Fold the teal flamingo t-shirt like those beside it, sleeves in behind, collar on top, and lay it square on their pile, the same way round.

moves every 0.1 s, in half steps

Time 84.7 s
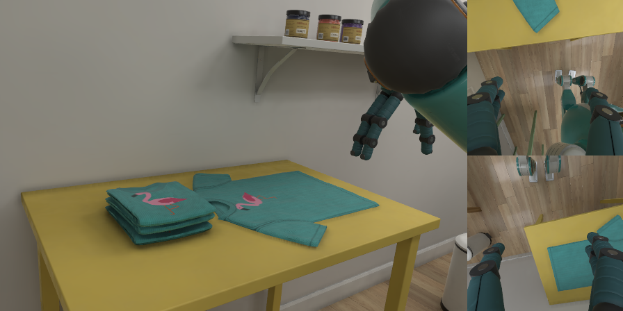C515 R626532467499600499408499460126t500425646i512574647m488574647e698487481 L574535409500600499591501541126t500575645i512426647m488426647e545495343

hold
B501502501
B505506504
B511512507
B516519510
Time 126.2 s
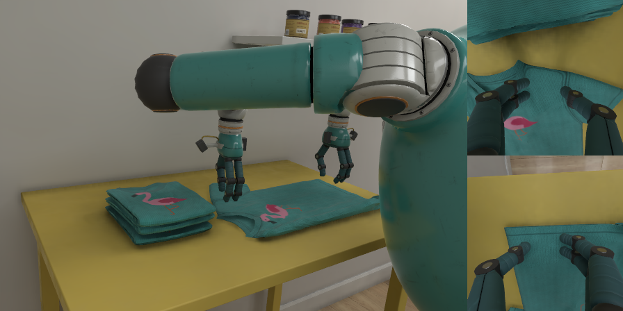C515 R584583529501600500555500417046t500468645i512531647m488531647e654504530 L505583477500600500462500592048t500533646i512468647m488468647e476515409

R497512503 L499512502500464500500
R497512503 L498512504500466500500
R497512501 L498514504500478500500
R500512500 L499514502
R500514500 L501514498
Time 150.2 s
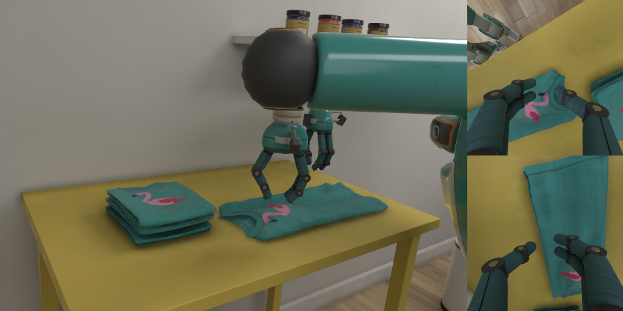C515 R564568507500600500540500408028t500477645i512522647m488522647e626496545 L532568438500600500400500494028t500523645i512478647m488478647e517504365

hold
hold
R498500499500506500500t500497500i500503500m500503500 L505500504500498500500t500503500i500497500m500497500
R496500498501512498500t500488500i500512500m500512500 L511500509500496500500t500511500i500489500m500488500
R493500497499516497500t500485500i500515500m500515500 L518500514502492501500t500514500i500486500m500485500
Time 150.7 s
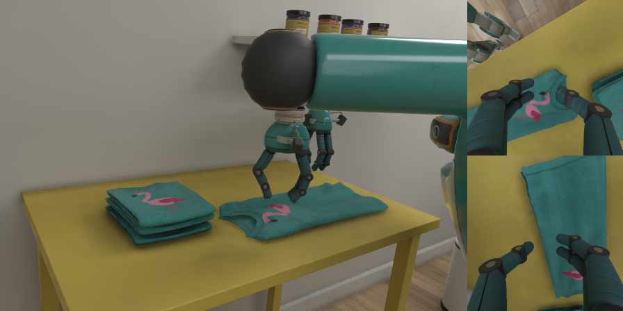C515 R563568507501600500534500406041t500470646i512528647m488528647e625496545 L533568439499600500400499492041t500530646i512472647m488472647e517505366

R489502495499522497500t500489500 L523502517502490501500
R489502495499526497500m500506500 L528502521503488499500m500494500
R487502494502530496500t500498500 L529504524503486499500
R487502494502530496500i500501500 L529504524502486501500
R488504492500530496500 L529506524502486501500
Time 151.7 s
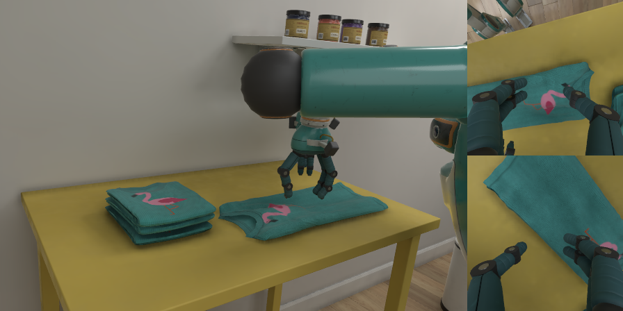C515 R557570504507600497481499402058t500462646i512537647m488537647e617499540 L548571451499600503405500468057t500538645i512464647m488463647e518510381

R490506493501530498500e486498492 L527508523503486499500
R490508493500530496500e486502492 L527508523502486501500
R488508492500530496500 L526508525502488501500
R487508494499530497500 L526510525503490499500
R488508492499530497500 L527512523503492499500
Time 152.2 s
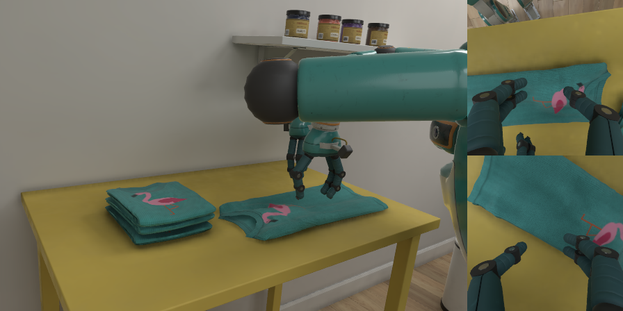C515 R554572502509599495454500411058t500462646i512537647m488537647e613499538 L555573457498600505409501458057t500538645i512464647m488463647e519513389

R490512493498530499500 L528514521503492499500
R489514491497530501500 L525516522503492499500
R489516491497530501500 L525516522503492499500e510508526
R491520490498530499500 L525518522503492499500
R491524490496530498500 L525518522504492500500
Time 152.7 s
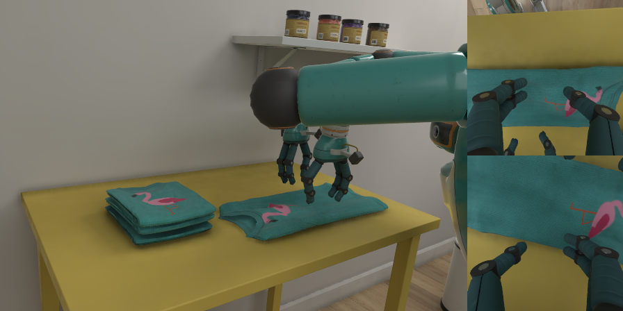C515 R551577499508599491431499428058t500462646i512537647m488537647e611502537 L562578463498600507413502451057t500538645i512464647m488463647e522516396

R491526490496530500500 L523522521503492499500
R491522491497528501500 L520518520502494501500
R492520492498524499500 L519516517502494501500
R494514493498518499500 L515512511
R496510494499512502500 L510510507501496498500
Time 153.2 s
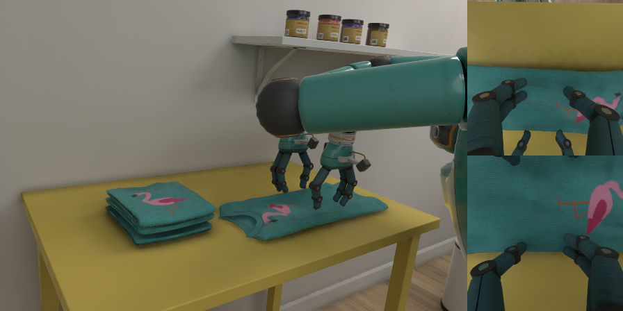C515 R549582497506599487417497445058t500462646i512537647m488537647e610506536 L567582468498600509415503447057t500538645i512464647m488463647e525520402

R499506497499506502500 L505506504
R500502500500502500500
hold
hold
R500508500 L500506500
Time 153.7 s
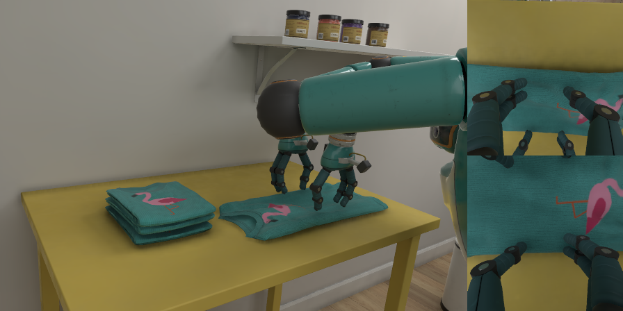C515 R549582497505599486416497446058t500462646i512537647m488537647e610507536 L567583468498600509416503446057t500538645i512464647m488463647e525521402

R500514500 L500514500
R502518501 L500518500
R500516500e497502497 L500518500
R500518500 L500518500
R500516500 L500518500
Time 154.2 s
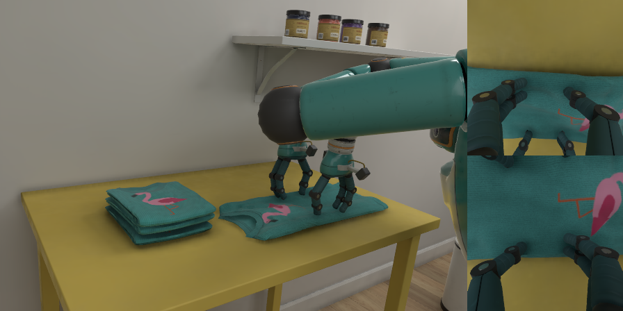C515 R549587497505599487416497446058t500462646i512537647m488537647e610508535 L567587468498600509416503446057t500538645i512464647m488463647e526523402

R501516498 L500518500
R500512500 L500514500
R500510500 L500510500
R500508500 L500508500
hold
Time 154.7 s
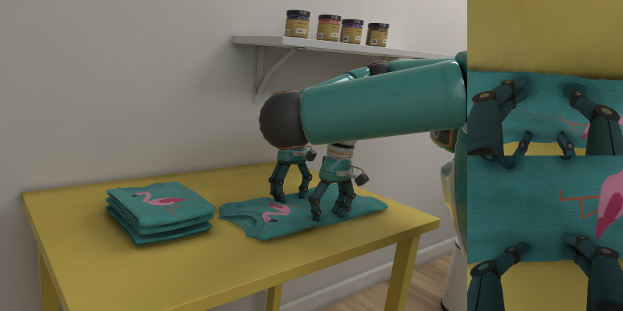C515 R549590497505599486416497446058t500462646i512537647m488537647e610510535 L567590468498600509416503446057t500538645i512464647m488463647e526525402

Li500499499
hold
hold
R500506500t500505500i500495500m500495500 L498504499t500495500i500505500m500505500
R498508499 L496506498
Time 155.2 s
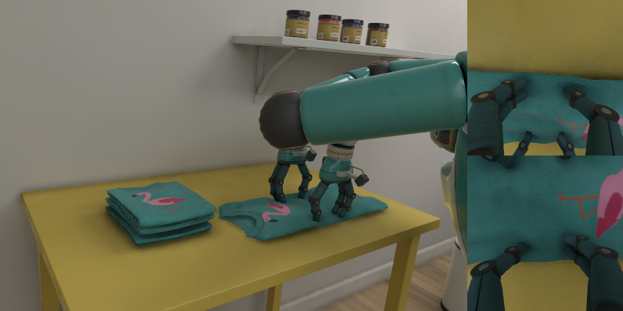C515 R549590497505599486416497446055t500463646i512535647m488535646e610510535 L567590468498600509416503446054t500536645i512465646m488465647e526525402

R497508497t500505500i500495500m500495500 L495506496t500495500m500505500
R497508497t500505500i500495500m500495500 L495506496t500495500i500505501m500505500
R495506498t500505500i500495500m500495500 L495506498t500495500m500505500
R495506496t500505500i500494500 L495506496500500500500t500495500i500505500m500506500
R495508496t500505500i500494500m500495501 L494506495t500495500i500505500m500506500
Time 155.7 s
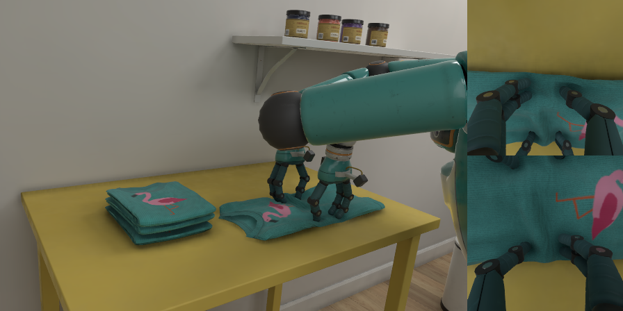C515 R547590496505599487416497446044t500468646i512529647m488530646e609511534 L566590467498600509416503446044t500531645i512469647m488471647e526525401

R495508498t500505500i500494500 L492506494t500495500i500505500m500506500
R495506498t500505500i500494500m500496501 L493506497t500495500i500505500m500506500
R497508497t500505500i500494500m500495500 L493506497t500495500i500505500m500506500
R497508497t500505500i500494500m500495500 L494506495t500495500i500505500m500506500
R495508496t500505500i500494500 L494506495t500496500i500505500m500506499
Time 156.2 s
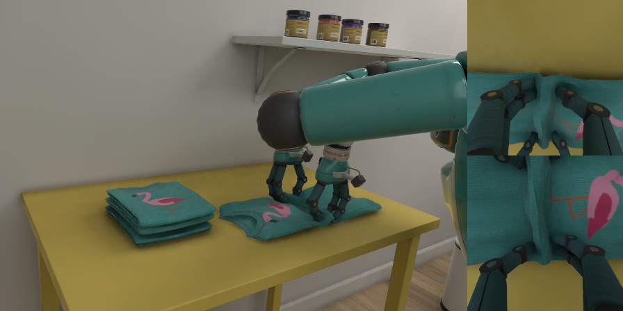C515 R546590495505599487416496446029t500475646i512519647m488523646e607511533 L565590466498600509416503446029t500524645i512476646m488480647e525525399

R495508496t500505500i500494500m500496501 L493506497t500496500i500505500m500506499
R497508497t500505500i500494500m500496501 L493506497t500496500i500505500m500506499
R496508498t500505500i500494500m500496501 L494506495t500496500i500504500m500505500
R495508498t500505500i500494499m500496500 L494504495t500496500i500504500m500504500
R495508496t500505500i500494499m500496500 L491504496t500496500i500504500m500504500
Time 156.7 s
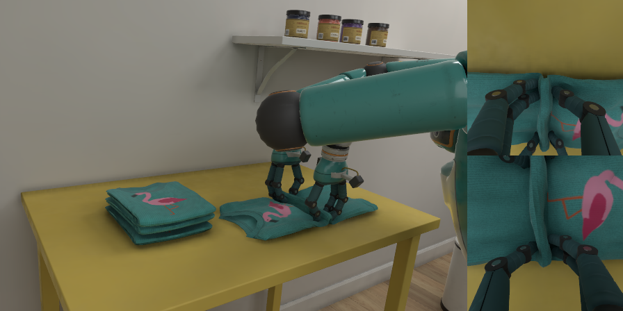C515 R544590494505599486416496446015t500481646i512511647m488517646e606511532 L563590465498600509416503446017t500518645i512482646m488486647e525525398

R497508497t500505500i500494500m500496501 L493506497t500496501i500504501m500505500
R496508498t500505500i500495500m500497501 L493504497t500496501i500504501m500505500
R496508498t500505500i500495500m500497501 L494504495t500496501i500504501m500505500
R495508496t500506499i500494499m500496500 L492506494t500495500i500505500m500506500
R495508496t500501499i500493499m500496500 L491506496t500494500i500506500m500506500
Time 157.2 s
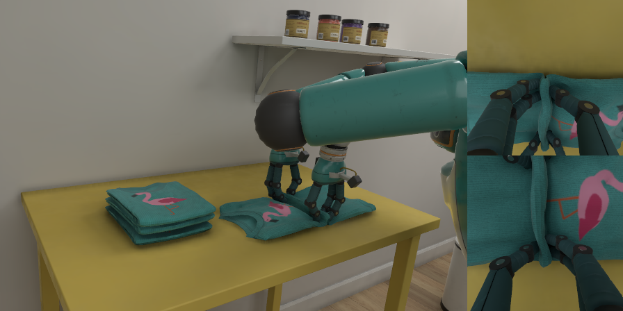C515 R543590493505599487416497446008t500485646i512507648m488512646e605511531 L562590465498600509416504446008t500513646i512486647m488490648e524524396

Ri500493499m500496500 Lt500494499m500507499
R498508499m500496501 L493508497t500498499i500507499m500503498
R498508499m500496501 Lt500488494i500510496m500512495
Rt500502499m500496500 Lt500478489i500517493m500520491
Rm500495500 Lt500470483i500522489m500526487
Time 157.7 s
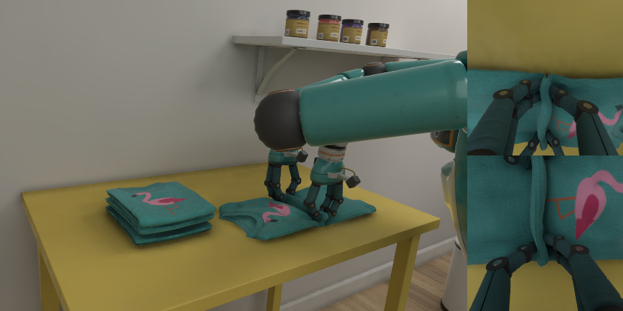C515 R542590493505599487416497446008t500481646i512504648m488507647e604512530 L561590464498600509416504446004t500511646i512489647m488491647e524524396

Rt500507498i500494498m500497499
Rt500517493i500486493m500490495
Rt500527487i500479488m500483491
Rt500529485i500477487m500480490
hold
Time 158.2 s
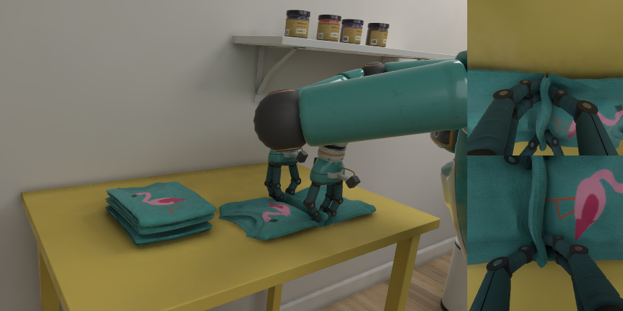C515 R542590492505599486416496446003t500483645i512502647m488505645e604512530 L561590464498600509416503446003t500511646i512489646m488491647e524524396

hold
hold
R500504500 L497502497
R496500498 L494498495
R494494495 L490494493
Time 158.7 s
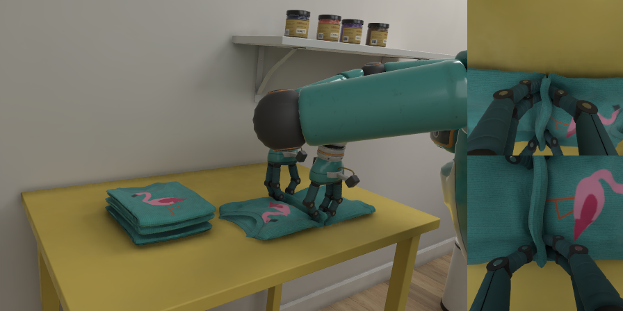C515 R542589492505599486416497446003t500483645i512502647m488504645e604512530 L561590464498600509416503446003t500511646i512489646m488492647e524524395

R490488493 L486488492
R486482492 L484482491
R483478488i500478487 L483476490
R482476487 L483474488
R483474488 L482472487e489474484
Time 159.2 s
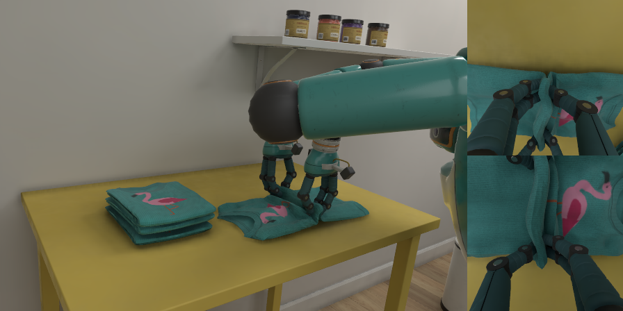C515 R538584490505599486416497446003t500483645i512502647m488504645e601510527 L556584461498600509416503446003t500511646i512489646m488492647e521520391

R482472487e486480487 L482472487
R482470487 L482472487
R483470490 L483472488
R484472491 L483470488
R483472488 L483470488
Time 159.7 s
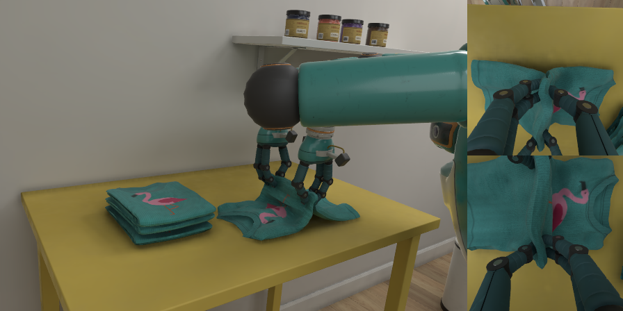C515 R533576486505599486416497446003t500483645i512502647m488504645e597505524 L551576458498600509416503446003t500511646i512489646m488492647e519514387

R483470488 L483470488
R483470490 L483470490
R483470488 L483470490
R483468488 L485470489
R484470491 L485470489
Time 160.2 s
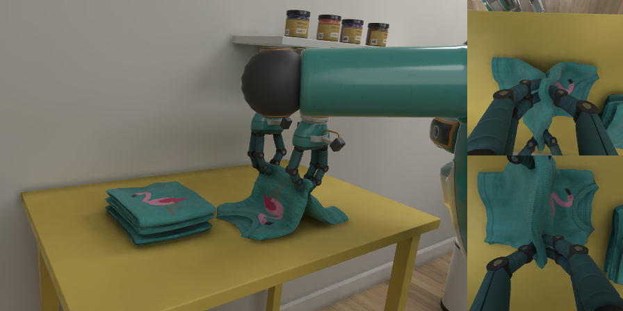C515 R529567484505599486416497446003t500483645i512502647m488504645e594502520 L547568455498600509416503446003t500511646i512489646m488492647e518509382

R486468492 L487468490
R488468492 L488466492
R490468493 L490468493
R492468494 L492468494
R494466495 L494466495
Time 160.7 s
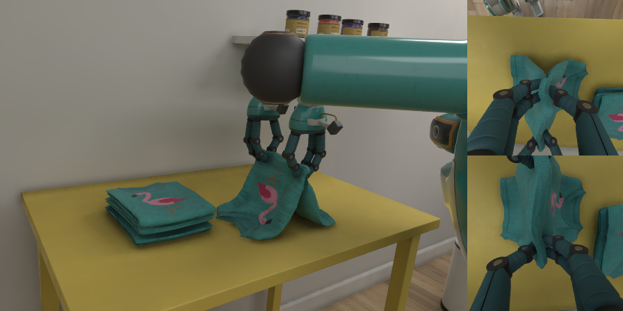C515 R526558482505599486416497446003t500483645i512502647m488504645e592498516 L544559453498600509416503446003t500511646i512489646m488492647e517504379

R495466496e495474491 L494464495500502500500
R495464496500502500500 L494464495
R495462496 L494462495500502500500
R495464496500502500500 L494464495
R497464497 L494464495500502500500
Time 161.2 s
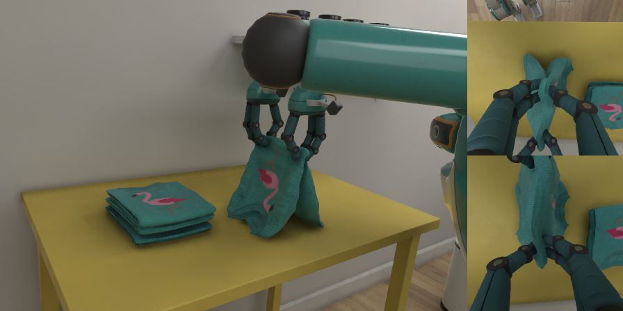C515 R525549480505599486415497447003t500483645i512502647m488504645e591492515 L542549452498600509415503447003t500511646i512489646m488492647e517499377

R499464497500502500500 L495464496500504500500e501474494
R498464499500504500500 L496464494
R500466500 L495464496500502500500
R500464500500504500500 L496466498500504500500
R502466501502506501500 L496466498500506500500
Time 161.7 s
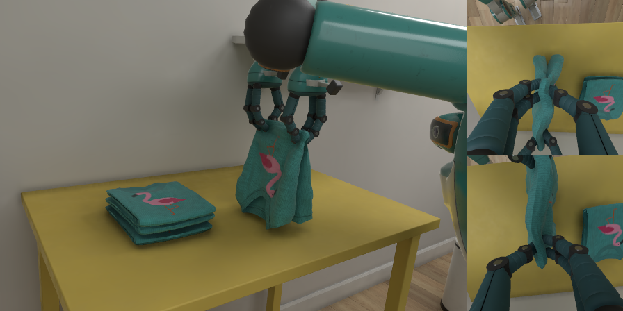C515 R524539480504599486413497450003t500483645i512502647m488504645e591487514 L541540451499600510413504450003t500511646i512489646m488492647e517493376

R504468502500508500500 L495466498499508502500
R507466503500514500500 L492466494499516502500
R512466508500522500500 L489468495499522502500
R516468509499528502500 L485468495499528502500
R518470508498532504500e525474527 L483470495497532501500
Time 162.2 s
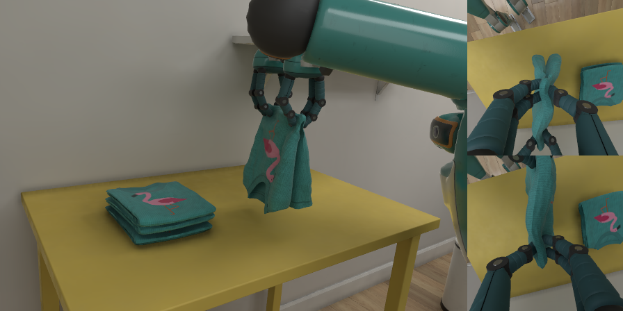C515 R527530482500599485406495467003t500483645i512502647m488504645e594483517 L538531450499600509406502467003t500511646i512489646m488492647e518489375

R518472508498534504500 L480472496498534504500
R519474506499536502500 L479474497498534504500
R518480504499534502500 L479478497498534504500
R516482503499530502500 L481482498500530504500
R518484504499528502500 L482484501501528503500
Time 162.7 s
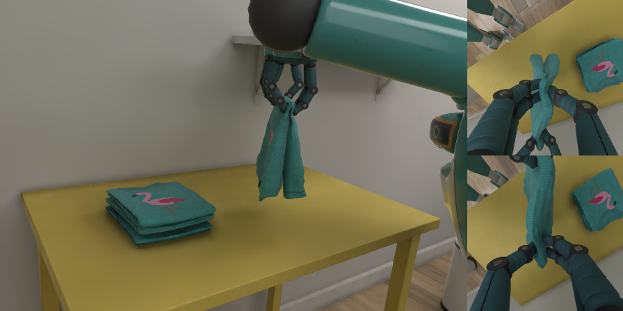C515 R532524483494599486400493496003t500483645i512502647m488504645e601478523 L533525449499600509400499497003t500510646i512489646m488492647e518487374

R518484504499528502500 L483484503501528503500
R518486504501528503500 L485486504500528504500
R517486501501528503500 L485488504500528504500
R519488502501528503500e521480512 L486488507499528502500
R519488502501528503500e523480512 L486488507501528503500e503486503
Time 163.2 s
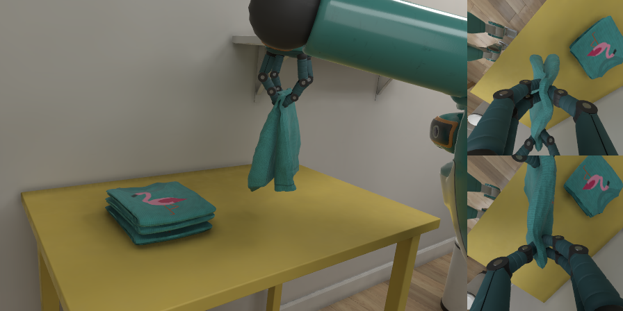C515 R536521483488599488402491520003t500483645i512502647m488504645e606474527 L529521450499600509402497520003t500510646i512489646m488492647e518487375

R520490500500528504500e521482512 L487490510500530504500e504476495
R518492499501528503500 L487490510500528504500e504482502
R516492498501526503500 L489492510501526503500e502492505
R515494500499524502500 L490496509501522503500e500500504
R513498499499520502500 L492498508501520503500
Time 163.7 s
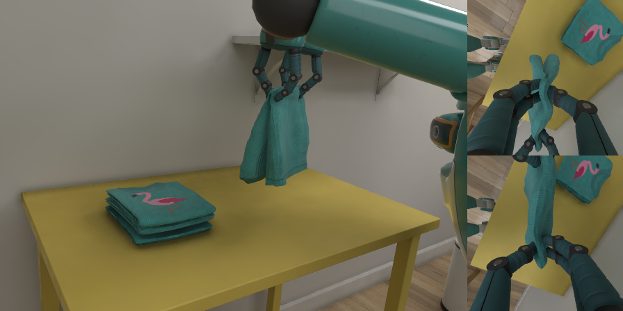C515 R541519483483598493411488544003t500484645i512502647m488504646e611469529 L526519453498599510411494545003t500510646i512489646m488492647e519483376

R511498500501516503500 L492498508502516501500
R507498499502512501500 L495498506502512501500
R505500498500508500500 L496500505501508503500
R503500499500504500500
L500500500500502500500
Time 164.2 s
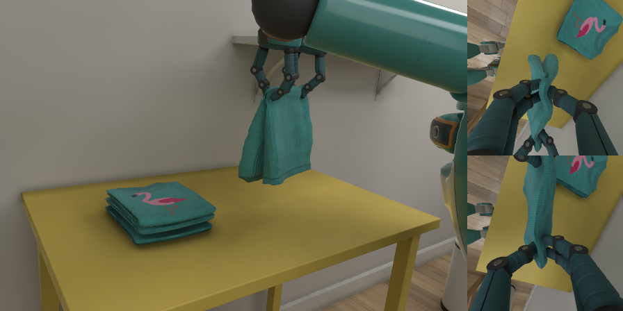C515 R542518483481598495415487552003t500484645i512502647m488504646e613468529 L525519454498599511415492552003t500510646i512489646m488492647e519484377

hold
hold
hold
hold
hold
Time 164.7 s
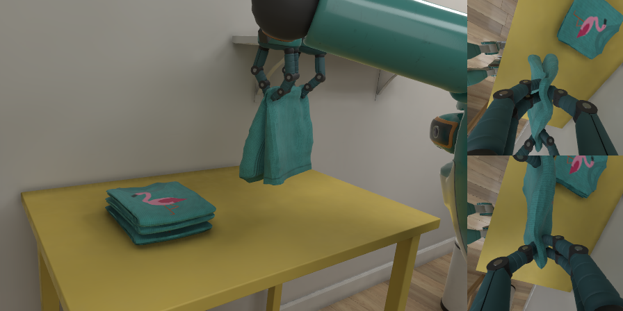C515 R542518483481598495415487551003t500484645i512502647m488504646e613468529 L525519454498599511415493552003t500510646i512489646m488492647e519484377

hold
hold
hold
hold
hold
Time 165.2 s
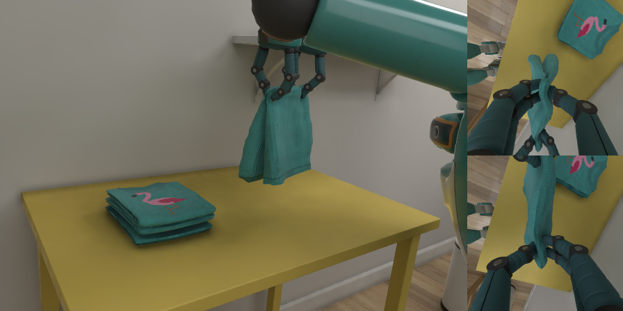C515 R542519483481598495415487551003t500484645i512502647m488504646e613468529 L525519454498599511415493552003t500510646i512489646m488492647e519484377

hold
hold
hold
B500502499
B501505497
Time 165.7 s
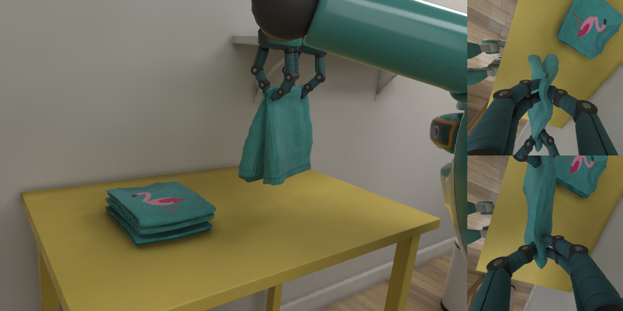C515 R543519483481598495415487551003t500484645i512502647m488504646e613468529 L525519454498599511415493552003t500510646i512489646m488492647e519484377

B502509495
B503512494
B503514493
B503517492
B504520490
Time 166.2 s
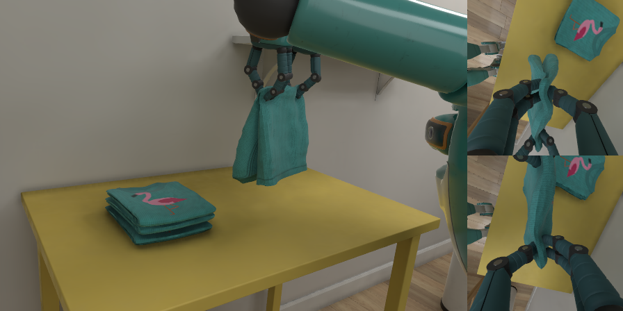C515 R539519480481598495417487554003t500484645i512502647m488504646e611468525 L521519452499599511416493554002t500510646i512489646m488492647e513484375

B504522489
B505524487
B506527486
B506529485
B506531485
